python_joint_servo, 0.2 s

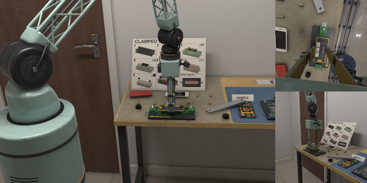R joints 44 48 120 0 12 -133, 500 -452 59, 0 0 -100, -100 0 0, 57. Torso joints 221. Base. Camera -931 -530 801, 89 15 -42, 14 -99 -6
arm.servo_j([0.765, 0.838, 2.098, -0.007, 0.209, -2.324])
arm.gripper.move(0.057)
torso.move(0.221)
base.move(0.000, 0.000, 0.000)

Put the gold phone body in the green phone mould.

arm.servo_j([0.764, 0.846, 2.095, -0.007, 0.204, -2.324])
arm.gripper.move(0.048)
